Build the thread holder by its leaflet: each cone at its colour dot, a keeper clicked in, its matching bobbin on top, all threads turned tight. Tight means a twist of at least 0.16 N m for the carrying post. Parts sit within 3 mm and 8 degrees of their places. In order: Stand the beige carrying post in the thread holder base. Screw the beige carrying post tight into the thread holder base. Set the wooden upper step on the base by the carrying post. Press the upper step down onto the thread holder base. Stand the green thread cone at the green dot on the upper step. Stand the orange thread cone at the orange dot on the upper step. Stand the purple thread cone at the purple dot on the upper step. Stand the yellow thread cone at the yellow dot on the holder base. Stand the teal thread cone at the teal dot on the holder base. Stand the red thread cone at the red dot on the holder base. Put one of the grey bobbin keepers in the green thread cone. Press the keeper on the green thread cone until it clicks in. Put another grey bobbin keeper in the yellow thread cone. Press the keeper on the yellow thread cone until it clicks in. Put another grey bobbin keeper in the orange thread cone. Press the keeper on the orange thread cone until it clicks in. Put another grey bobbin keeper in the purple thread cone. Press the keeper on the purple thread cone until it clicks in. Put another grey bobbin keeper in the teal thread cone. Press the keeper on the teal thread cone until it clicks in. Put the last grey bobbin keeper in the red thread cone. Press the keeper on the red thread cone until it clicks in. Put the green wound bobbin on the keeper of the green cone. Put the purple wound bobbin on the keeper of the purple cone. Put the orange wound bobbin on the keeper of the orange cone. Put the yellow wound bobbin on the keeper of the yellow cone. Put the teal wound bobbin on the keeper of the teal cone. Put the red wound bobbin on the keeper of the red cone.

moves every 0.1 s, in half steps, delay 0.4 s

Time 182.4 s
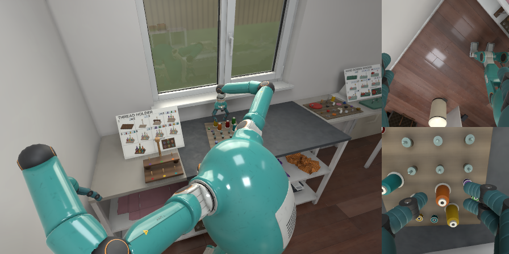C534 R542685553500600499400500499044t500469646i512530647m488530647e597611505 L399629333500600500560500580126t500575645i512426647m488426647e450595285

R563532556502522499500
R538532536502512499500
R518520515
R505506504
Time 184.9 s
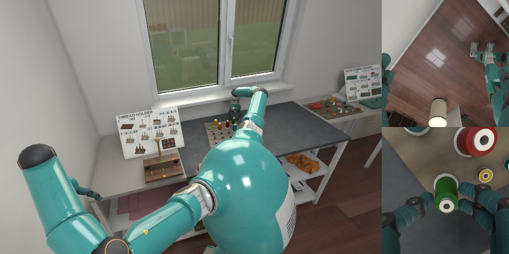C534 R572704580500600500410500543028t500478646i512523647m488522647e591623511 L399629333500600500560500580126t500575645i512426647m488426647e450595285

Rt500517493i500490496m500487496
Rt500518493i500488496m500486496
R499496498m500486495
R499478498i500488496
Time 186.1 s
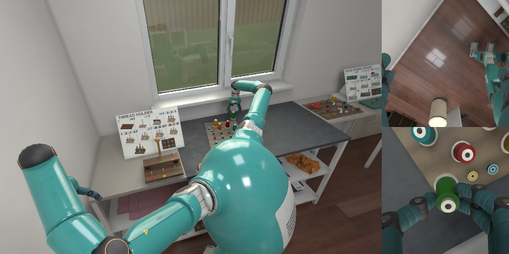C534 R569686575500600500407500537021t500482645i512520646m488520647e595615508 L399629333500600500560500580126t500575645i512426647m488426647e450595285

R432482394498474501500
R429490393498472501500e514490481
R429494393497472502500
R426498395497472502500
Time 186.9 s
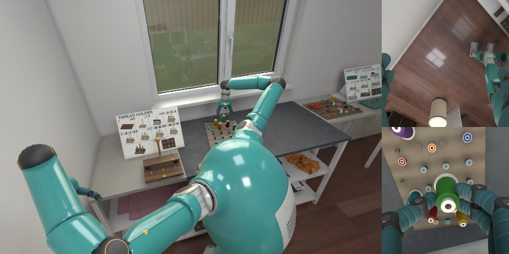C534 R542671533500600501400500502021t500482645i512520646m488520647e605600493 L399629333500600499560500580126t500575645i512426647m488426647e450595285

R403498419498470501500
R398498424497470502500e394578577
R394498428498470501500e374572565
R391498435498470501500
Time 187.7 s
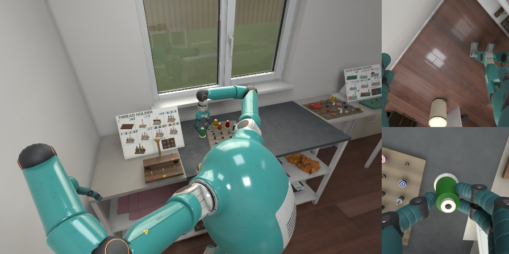C534 R502670496499600499409499458021t500482645i512520646m488520647e577621516 L399629333500600499560500580126t500575645i512426647m488426647e450595285

R382500456501476502500e376498470
R380504457499478503500e383506462
R383510458499480503500e390508454
R386518460499484503500e400508448
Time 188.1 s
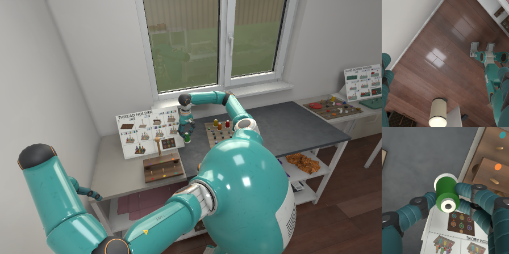C534 R480670486499600499419498442021t500482645i512520646m488520647e545630519 L399629333500600499560500580126t500575645i512426647m488426647e450595285

R397524463499486503500
R426532475501490502500
R457534485501494502500
R481522495
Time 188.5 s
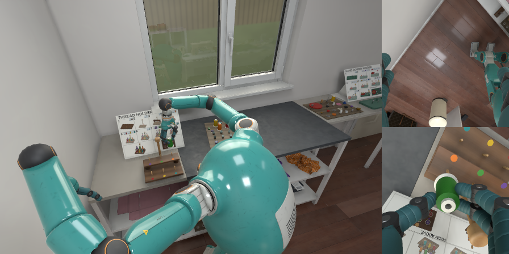C534 R454670477499600498429498429021t500482645i512520646m488520647e518630511 L399629333500600499560500580126t500575645i512426647m488426647e450595285

hold
hold
hold
hold
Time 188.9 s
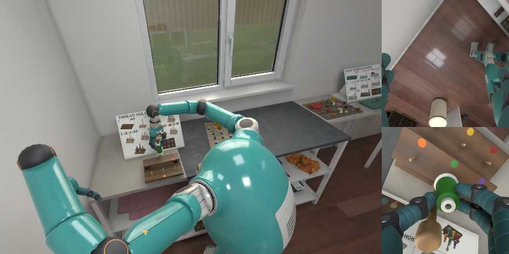C534 R437677470499600498435498424021t500482645i512520646m488520647e504632502 L399629333500600499560500580126t500575645i512426647m488426647e450595285

R503504501498500501500
R506508499499500503500
R506510499
R502510499
R500512500
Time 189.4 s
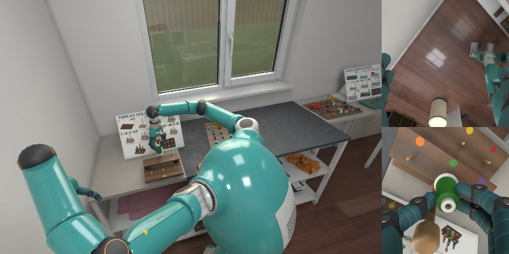C534 R437677470499600498435498424021t500482645i512520646m488520647e504633502 L399629333500600500560500580126t500575645i512426647m488426647e450595285

R500512500
R500512500
R500512500
R500512500
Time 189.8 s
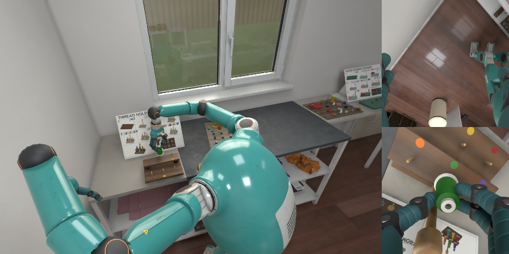C534 R438679470497600498435497424021t500482645i512520646m488520647e505634503 L399629333500600500560500580126t500575645i512426647m488426647e450595285

R500510500
R500510500
R500512500
R500512500
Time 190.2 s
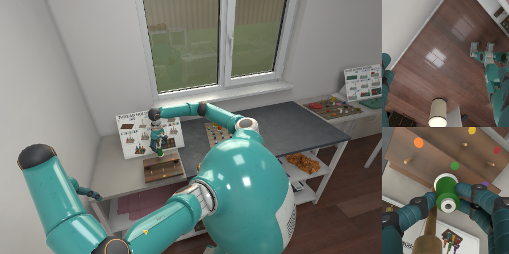C534 R438682470498600498435497424021t500482645i512520646m488520647e506636503 L399629333500600500560500580126t500575645i512426647m488426647e450595285

R500512500
R500510500
R500510500
R500510500
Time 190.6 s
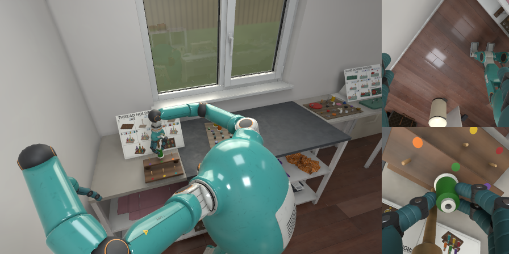C534 R438684470498600498435497424021t500482645i512520646m488520647e506637503 L399629333500600500560500580126t500575645i512426647m488426647e450595285

R500510500
R500508500
R500506500
R500506500
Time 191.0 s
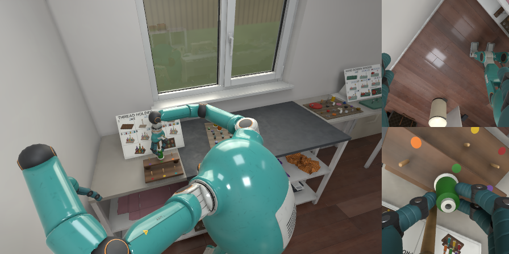C534 R438687470498600498435497424021t500482645i512520646m488520647e506638503 L399629333500600500560500580126t500575645i512426647m488426647e450595285

R500508500
R500500500
hold
hold
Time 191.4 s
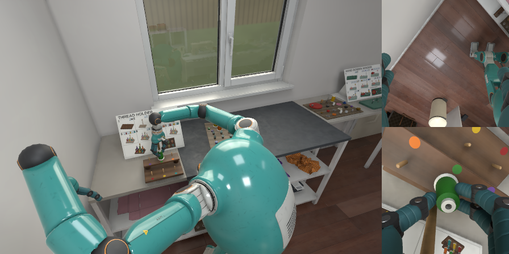C534 R438688470498600498435497424021t500482645i512520646m488520647e506639503 L399629333500600500560500580126t500575645i512426647m488426647e450595285

hold
hold
hold
R500502500t500512496i500490497m500489497
Rt500504499i500497499m500496499
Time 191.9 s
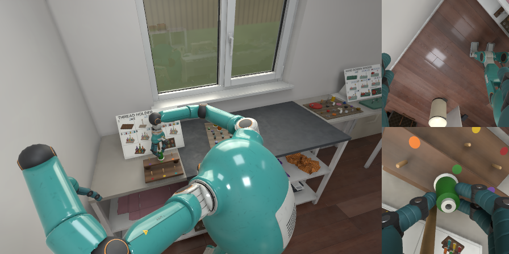C534 R438688470498600498435497424021t500482645i512519646m488520647e506639503 L399629333500600500560500580126t500575645i512426647m488426647e450595285

R500500500t500499500i500501500m500501500
R500496500t500498500i500502500m500502500
R500480500t500497500i500503500m500503500
R505460502500502500500t500496500i500504500m500504500
R525438509500506500500t500490500i500509500m500508500
R551430518500510500500i500507500
R582442528499514498500
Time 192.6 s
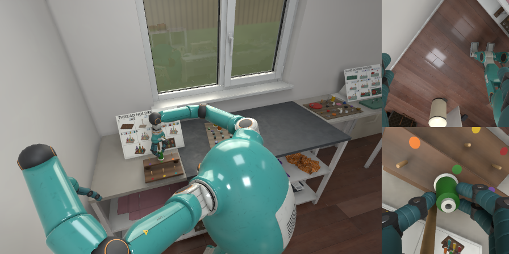C534 R438688470498600498435497424024t500480646i512521647m488521647e506639503 L399629333500600500560500580126t500575645i512426647m488426647e450595285

R607466537499518498500
R620488539499522498500
R623500540501524497500e619488546
R624508541501526497500
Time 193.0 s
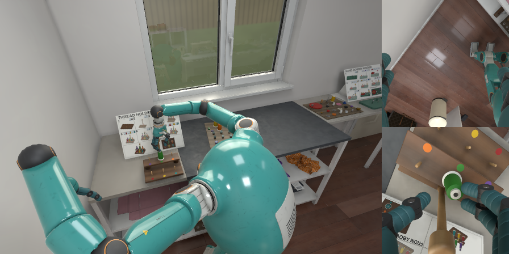C534 R443676472497600498432497427040t500471646i512528647m488528647e510634506 L399629333500600500560500580126t500575645i512426647m488426647e450595285

R621512545499528498500
R618514551498530497500
R614514560498530497500
R607516569501532497500
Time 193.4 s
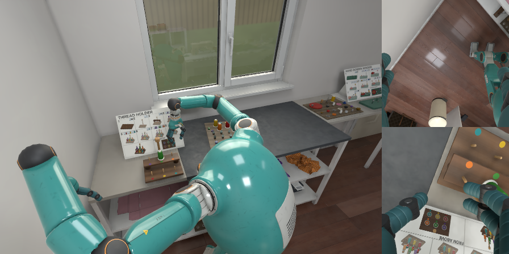C534 R468672480497600499421497438044t500469646i512530647m488530647e532631517 L399629333500600500560500580126t500575645i512426647m488426647e450595285

R602516576501532497500
R593514586499532498500
R586514594499532498500
R577514601501530497500
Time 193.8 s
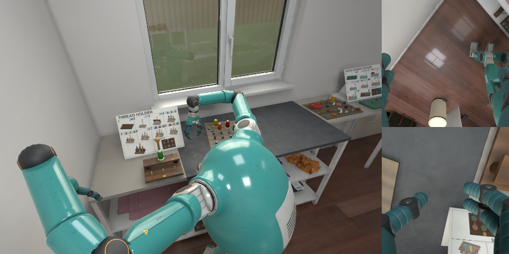C534 R493675491498600499410498457044t500469646i512530647m488530647e562627520 L399629333500600500560500580126t500575645i512426647m488426647e450595285

R569516608502528499500
R562516612502528499500
R559516614501528497500
R557518615501526497500
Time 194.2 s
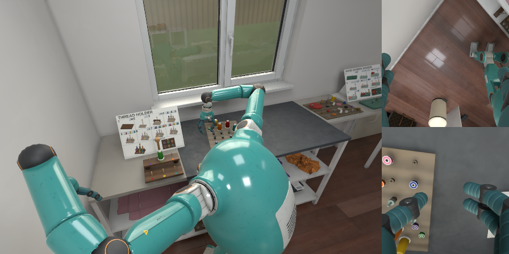C534 R514678509499600499402499480044t500469646i512530647m488530647e589616511 L399629333500600500560500580126t500575645i512426647m488426647e450595285

R553524612502522499500
R548532608502518499500
R544540597502516499500
R532544569502510499500
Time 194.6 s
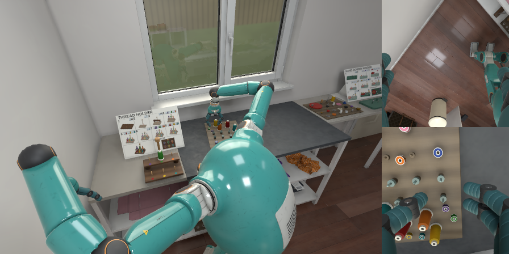C534 R528681533500600499400500501044t500469646i512530647m488530647e595610505 L399629333500600500560500580126t500575645i512426647m488426647e450595285

R517542539502506499500
R506526515
hold
hold
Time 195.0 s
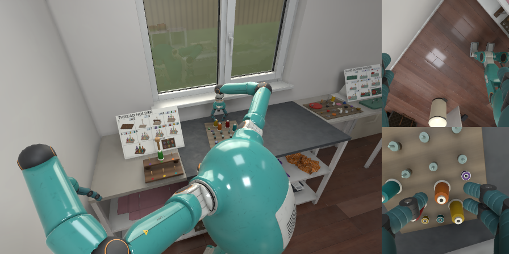C534 R539688556500600499401500515044t500469646i512530647m488530647e593615508 L399629333500600500560500580126t500575645i512426647m488426647e450595285

hold
R498514501
R499528503
R501538502
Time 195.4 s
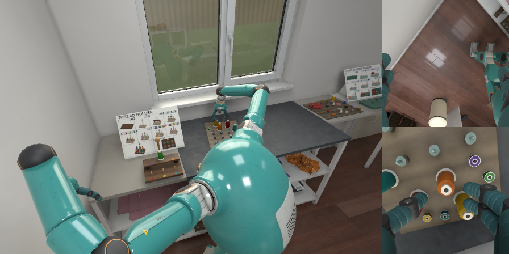C534 R541693561500600500402500518044t500469646i512530647m488530647e592618510 L399629333500600500560500580126t500575645i512426647m488426647e450595285

R500540500
R500536500
R500528500
R500516500
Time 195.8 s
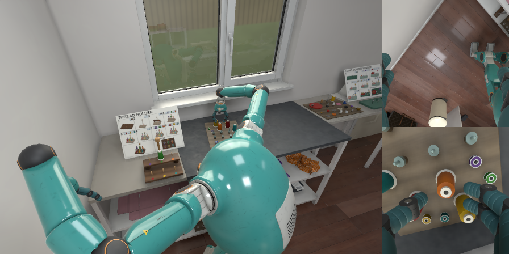C534 R541696562500600500402500518044t500469646i512530647m488530647e591619510 L399629333500600500560500580126t500575645i512426647m488426647e450595285

hold
hold
R499500498
Rt500505500i500496500m500495500
